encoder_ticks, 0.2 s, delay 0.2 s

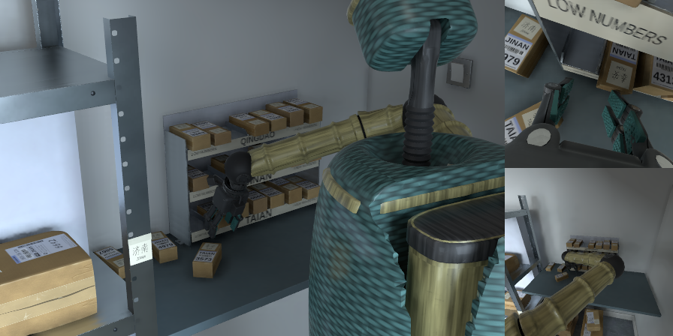R joints 95 27 70 94 -113 -59 66, 878 -2 73, 46 8 -89, 19 -98 1, 62. Torso joints 641. Base. Camera -758 665 910, 85 -40 -35, -43 -90 -1
3134,2350,2845,3113,767,1380,2799,62,641,0,0,2048

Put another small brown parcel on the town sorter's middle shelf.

3125,2337,2852,3078,775,1387,2778,62,642,0,0,2048
